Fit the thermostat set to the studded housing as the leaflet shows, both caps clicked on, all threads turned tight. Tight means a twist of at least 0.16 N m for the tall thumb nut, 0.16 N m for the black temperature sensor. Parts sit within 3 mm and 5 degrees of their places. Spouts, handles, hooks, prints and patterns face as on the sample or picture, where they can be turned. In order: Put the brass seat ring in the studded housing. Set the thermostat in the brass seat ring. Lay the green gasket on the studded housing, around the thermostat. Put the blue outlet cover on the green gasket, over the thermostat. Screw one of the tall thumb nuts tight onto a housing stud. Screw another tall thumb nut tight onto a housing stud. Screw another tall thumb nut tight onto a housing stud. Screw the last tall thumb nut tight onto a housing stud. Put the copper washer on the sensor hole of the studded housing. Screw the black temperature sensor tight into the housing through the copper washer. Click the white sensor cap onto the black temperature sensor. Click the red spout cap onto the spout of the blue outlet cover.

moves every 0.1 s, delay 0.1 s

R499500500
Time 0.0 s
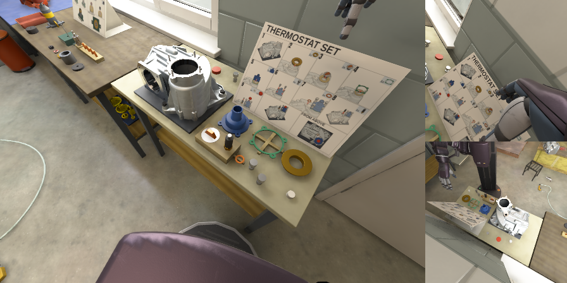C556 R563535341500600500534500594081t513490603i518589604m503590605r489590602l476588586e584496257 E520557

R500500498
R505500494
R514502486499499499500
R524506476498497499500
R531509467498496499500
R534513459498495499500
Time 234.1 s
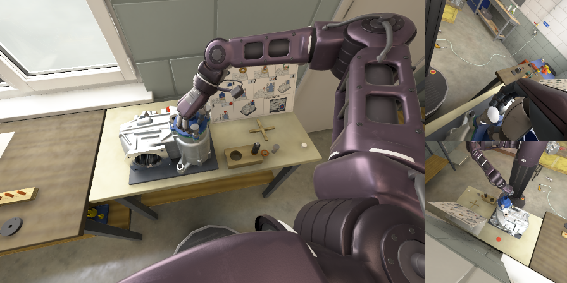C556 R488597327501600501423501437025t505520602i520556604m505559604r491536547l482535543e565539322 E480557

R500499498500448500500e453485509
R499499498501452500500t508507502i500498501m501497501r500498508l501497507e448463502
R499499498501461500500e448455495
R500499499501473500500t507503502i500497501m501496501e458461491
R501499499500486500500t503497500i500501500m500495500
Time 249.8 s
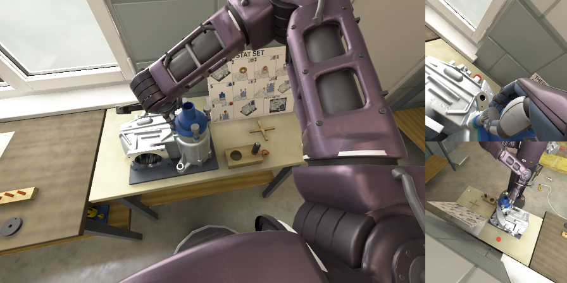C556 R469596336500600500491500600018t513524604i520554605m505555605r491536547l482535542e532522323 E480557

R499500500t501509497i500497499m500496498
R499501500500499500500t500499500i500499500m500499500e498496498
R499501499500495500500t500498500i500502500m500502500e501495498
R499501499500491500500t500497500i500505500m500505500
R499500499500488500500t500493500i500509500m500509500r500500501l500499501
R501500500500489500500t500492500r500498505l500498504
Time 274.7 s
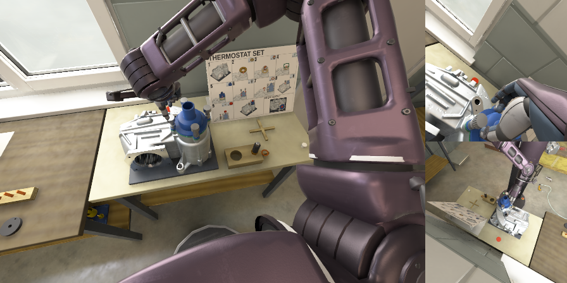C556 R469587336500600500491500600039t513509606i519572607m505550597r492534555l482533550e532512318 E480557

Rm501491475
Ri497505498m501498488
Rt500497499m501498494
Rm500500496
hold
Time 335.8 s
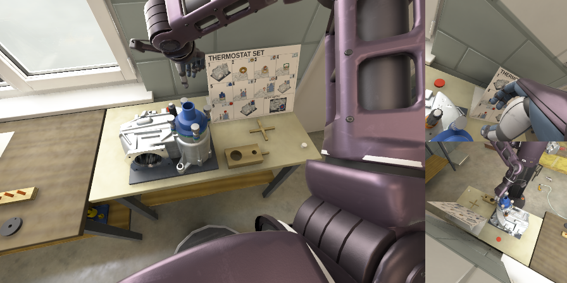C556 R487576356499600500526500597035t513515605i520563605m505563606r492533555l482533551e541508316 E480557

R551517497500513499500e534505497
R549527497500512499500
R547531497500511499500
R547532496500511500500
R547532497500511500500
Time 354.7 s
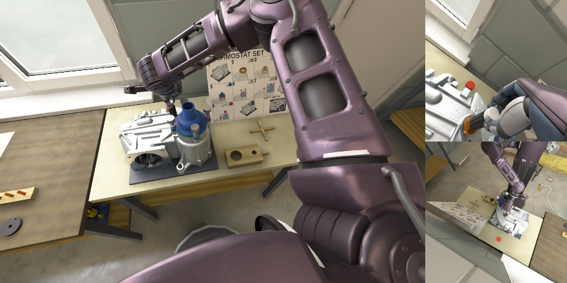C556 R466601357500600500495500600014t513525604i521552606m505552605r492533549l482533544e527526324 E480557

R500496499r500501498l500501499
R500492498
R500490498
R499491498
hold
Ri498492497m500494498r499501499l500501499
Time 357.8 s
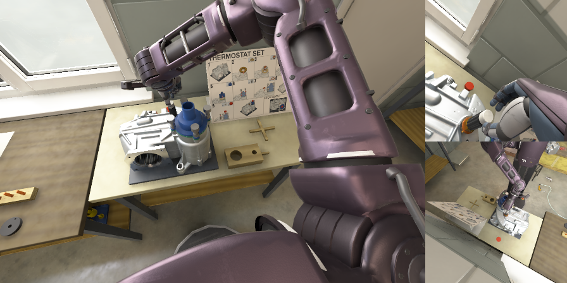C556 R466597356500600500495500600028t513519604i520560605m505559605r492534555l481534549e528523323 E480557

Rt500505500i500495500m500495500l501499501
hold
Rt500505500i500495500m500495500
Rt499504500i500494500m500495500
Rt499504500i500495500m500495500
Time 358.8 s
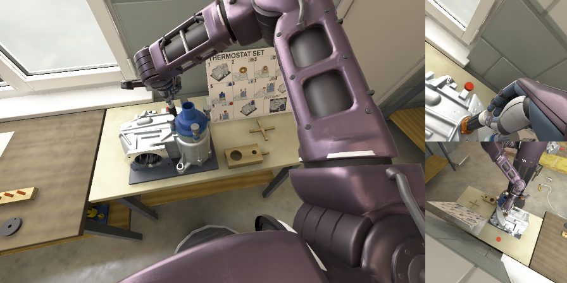C556 R466597356500600500495500600006t513529605i520548606m505548605r492534556l482533550e528523323 E480557

Rt500504499i500497499m500498499
Rt500500501i500501500m500500501r500500501l500500501
Ri500501500r500500501
Rt500499500m500501500
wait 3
R500503499
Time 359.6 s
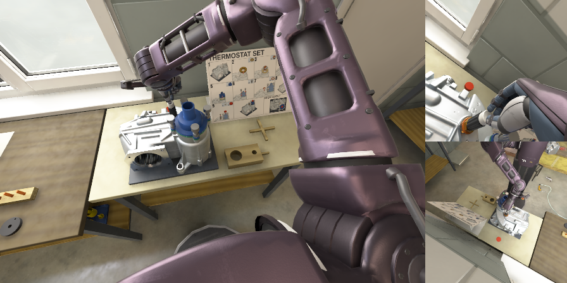C556 R466597356500600500495500600003t513532604i520547605m505548605r492534556l482533551e528523323 E480557

R500506499
R500509499
R499510498
R499513498t500503499i500499500m500499500l500500499
R499515498t501507498i500498499m500498499r500500498l500500498
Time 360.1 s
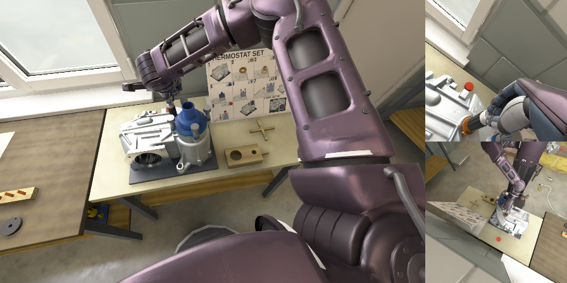C556 R466599357500600502495498600003t512531604i520547605m505547604r492534556l482533551e527524324 E480557

R500516498t501509497i500497499m500497499l501500498
Rt501510497r500500497l501500498
Rt501510497i499496499m500498499l501500498
Rt501511496i499495499m500498499r500500498
hold
Rr500500498l500500498
hold
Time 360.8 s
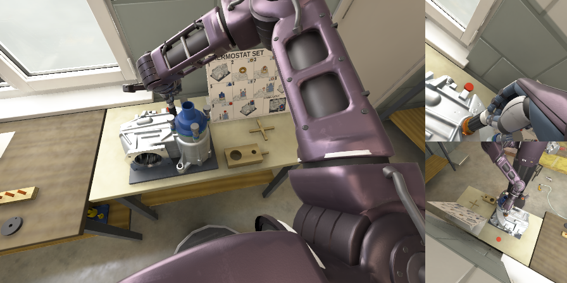C556 R466599357499600503495497600001t512532604i520547604m505543603r492534552l483533547e527525325 E480557

R499512499e496501500
R499509499t502512496r500500498l500501498
R499504499
R500500499
R499499500t501508497i499497499m500502501
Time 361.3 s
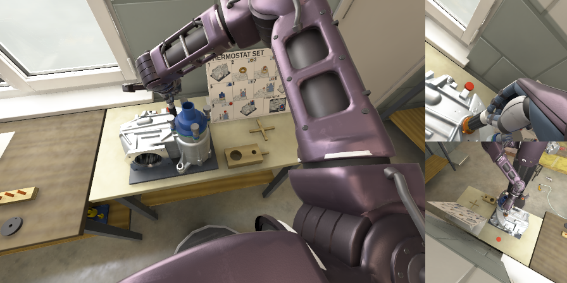C556 R466599356500600501495499600000t512534604i519545604m505543603r492533549l482534544e527524324 E480557

R499498501t501498500i500507501m500508502r500500502l501499502
Rt500486501i501514501m500514502r500500503l500499503
Rt500482502i501515501m500514502r500501505
Rm500510501
Rl500500501
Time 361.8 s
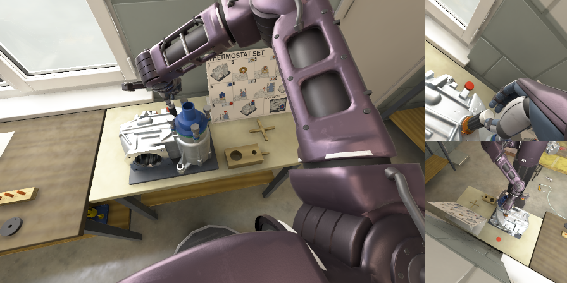C556 R466598356500600500495500600022t513523604i520558605m505557605r492534553l482533547e527523323 E480557

Rr500500502l500500501
Rl500500501
Rl500500501
Rl500500501
Rl501500502
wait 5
R500501499
R500504499
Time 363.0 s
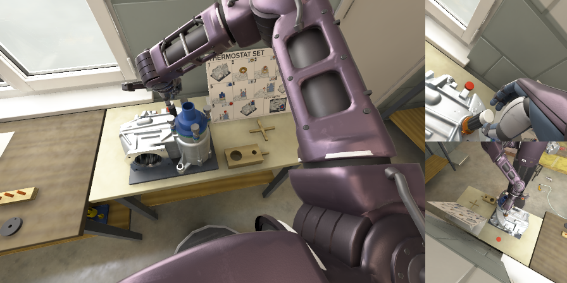C556 R466598356500600500495500600029t513518605i520560605m505560605r492534556l483533550e527523323 E480557

R499507500
R499508500
R499506499
hold
hold
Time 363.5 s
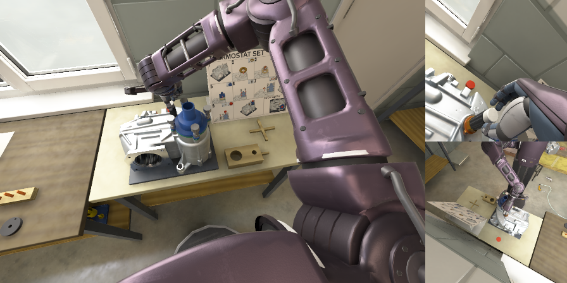C556 R466602357500600500495500600029t513518605i520560605m505560605r492534556l483533550e527525324 E480557

hold
Rt500505500i500495500m500495500
hold
Rt500505500i500495500m500494500
Rt500505500i500495500m500494500
Rt500499500i500495500
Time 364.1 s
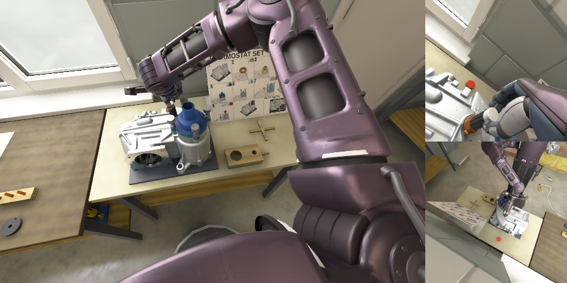C556 R466602357500600500495500600020t513523605i520555605m505555606r492534556l483533550e527526324 E480557

Rt500503499i499499500m500499499
Rt501509497i499498499m500497498r500500498l500500499
Rt501516495i499496498m500495497l500500498
Ri499495498r500500497
Ri499494498m499494498l500500498
Rr500500498l500500498
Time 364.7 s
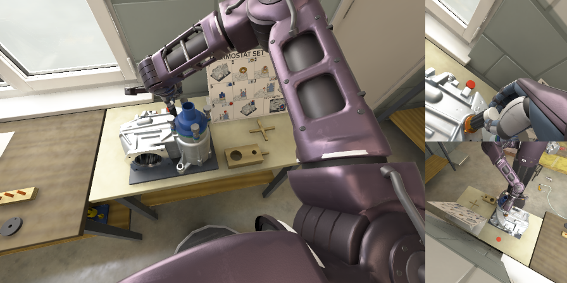C556 R466602357500600500495500600015t513525604i520553605m505552605r492534553l482533548e527526324 E480557

R500498500r500500498
R500497500r500500498l501500498
hold
R500496499r500500498l500501498
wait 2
R500498499t501511497i500496499m500496498r500500499l500500499
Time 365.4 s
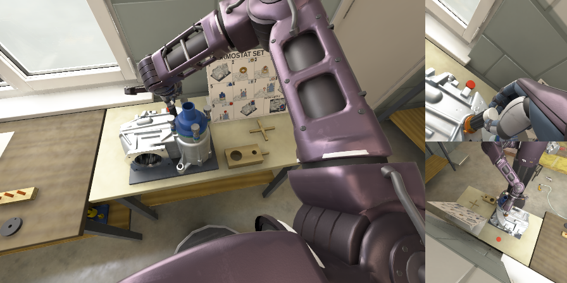C556 R466602356500600500495500600015t513525604i520553605m505552605r492534549l482534544e527525323 E480557

R500500499t500504499i500499499m500499499l501500500
Rt500499500i500501500m500501500r500500501l500500501
Rt500497500i500503500m500503500r500500501l500500501
Rt500495500i500505500m500505500
R499499499t500493500i500507500m500508500r500500502l500500501
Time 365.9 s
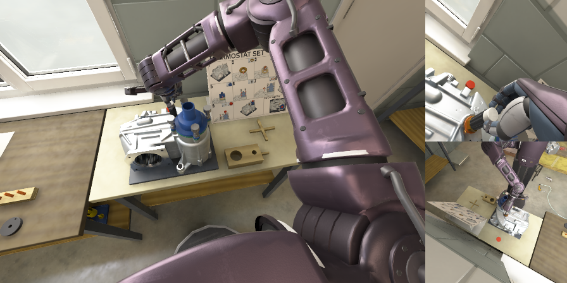C556 R466602357500600501495499600020t513522604i520555605m505554605r492534550l482534545e527526324 E480557

R499494499t500496500l500500503
R499488498
R500479498r500500502
R500473498m501501500l500500501e504483494
R499476499l500500501
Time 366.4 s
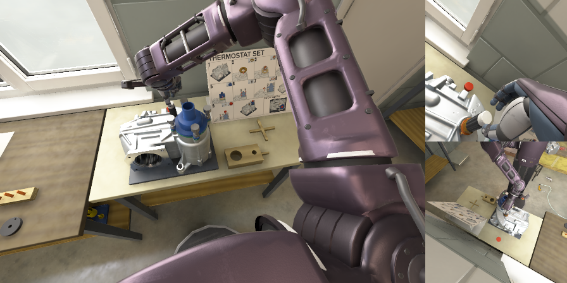C556 R466596357500600501495499600031t513517604i520561605m505561605r492534552l482534548e528523323 E480557

R499483498r499500502l500500501
R499491499r499500503l500499502
Rr500500502l500500501
Rr500500501l500500501
Rl501500501
hold
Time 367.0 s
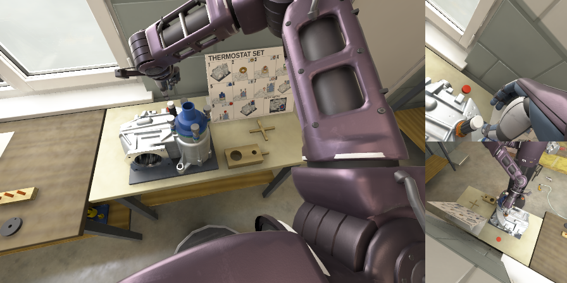C556 R466590357500600500495500600031t513517604i520561605m506562605r492534555l482533550e529519321 E480557

B501501503
B503502511
B507504523
R498500499 B510506536
B514509547
B516511556
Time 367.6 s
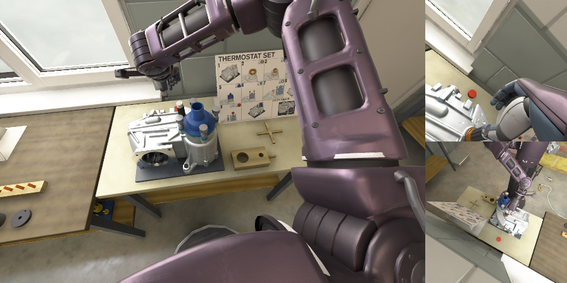C556 R466590357500600501495499600031t513517604i520561605m506562605r492534555l482533550e528519322 E480557

B519513565
B520513572
B521514576
B522515579
B522515578
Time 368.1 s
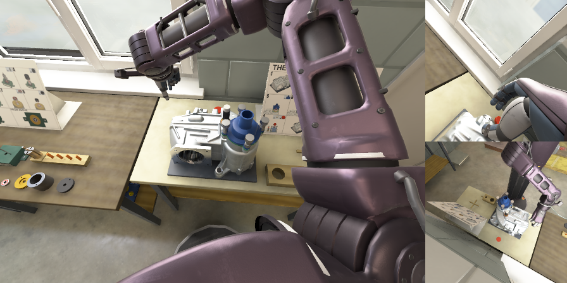C556 R466590357500600500495500600031t513517604i520561605m506562605r492534555l482533550e529519321 E480557

B521515577
B520514573
B519513568
B517512560
B514510550
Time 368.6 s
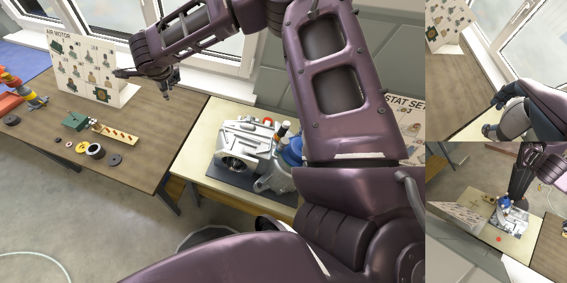C556 R466590356501600500495500600031t513517604i520561605m506562605r492534555l482533550e529519321 E480557

B511507540
B508505529
B505503516
hold
hold
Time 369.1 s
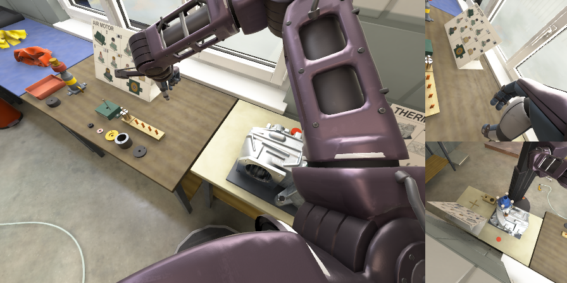C556 R466590356501600500495500600031t513517604i520561605m506562605r492534555l482533550e529519321 E480557

hold
hold
hold
E498500
E485500
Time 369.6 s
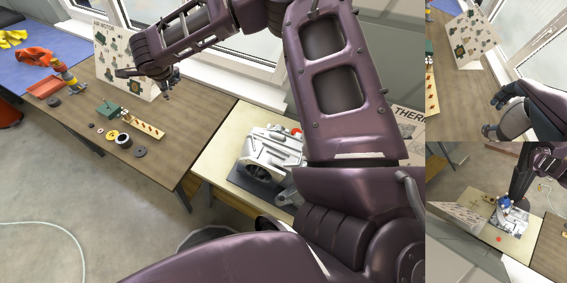C556 R466590357500600500495500600031t513517604i520561605m506562605r492534555l482533550e529519321 E480557

E458500
E425500
E392500
E370500
E361500
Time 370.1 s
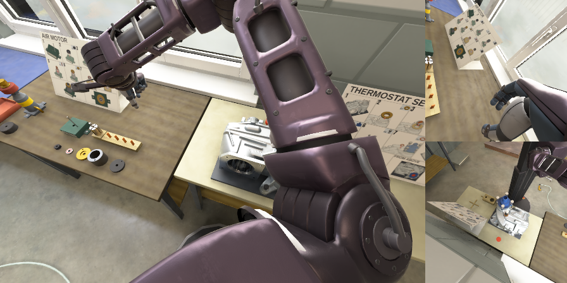C556 R436590344500600501470500595031t513517604i520561605m506562605r492534555l482533550e506519326 E465557

E368500
E388500
E421500
hold
hold
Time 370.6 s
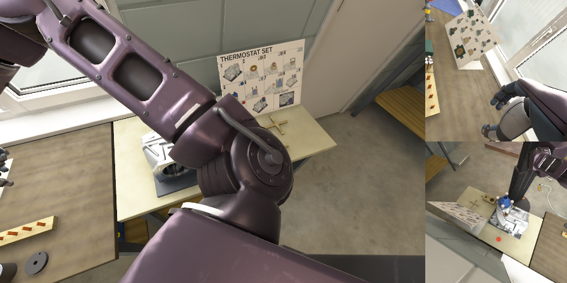C556 R382590282500600501418500558031t513517604i520561605m506562605r492534555l482533550e449519310 E428557

hold
hold
hold
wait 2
R504500504500501500500t500489500i500512500m500511500
R507501511500503500500t500486500i500514500m500513500
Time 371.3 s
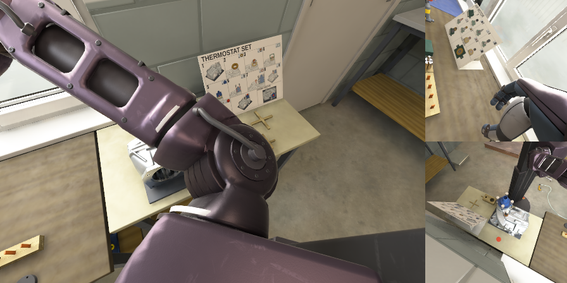C556 R379590274500600501415500552031t513517604i520561605m506562605r492534555l482533550e444519306 E424557

R513502522500506500500t500488500
R518504532500509500500i500505500
R523505541500511500500e519498526
R526506546500513500500e523498529
R527505547500513500500e524500529
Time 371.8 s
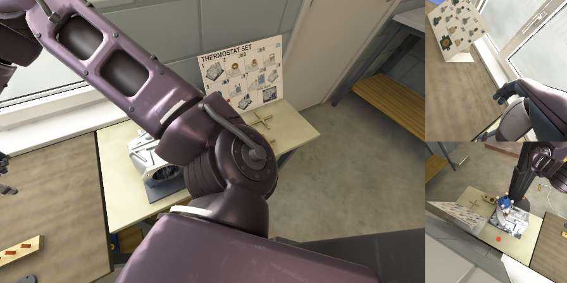C556 R386592287500600500421500562058t512504604i520575605m506574605r492534555l482533550e450518315 E424557

R526506547501513500500e525503529
R526506547501513500500e527503527
R526506546500513500500
R526505546500513500500
R527506547500512499500
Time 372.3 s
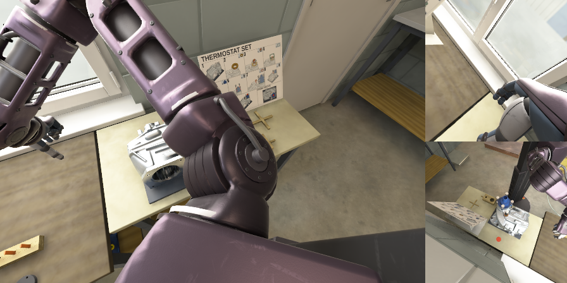C556 R399595312499600500438500578059t512504604i520575605m506574605r492534555l482533550e463520330 E424557

R526506547501512499500e531508522
R526506547501513500500e530508519
R526506547501513500500e532515520
R526506546500513500500e534521520
R527507547500513500500
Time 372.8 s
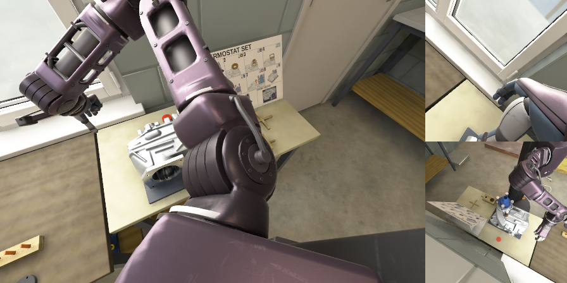C556 R413598336500600500456500590059t512504604i520575605m506574605r492534555l482533550e479525341 E424557

R526507547500514500500
R526511546501515500500e526522511
R526515544501516500500e525526510
R525520542500517499500e518523507
R524523539500518499500e511519504
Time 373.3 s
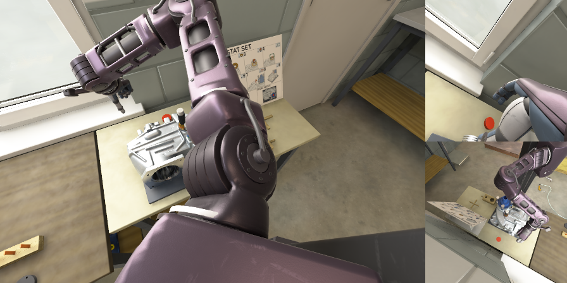C556 R426603360499600500481500598059t512504604i520575605m506574605r492534555l482533550e495537348 E424557

R523527535501519500500e507519503
R522528531501518500500e503516502
R520527529501517500500
R518525525501516500500
R513519518501512500500
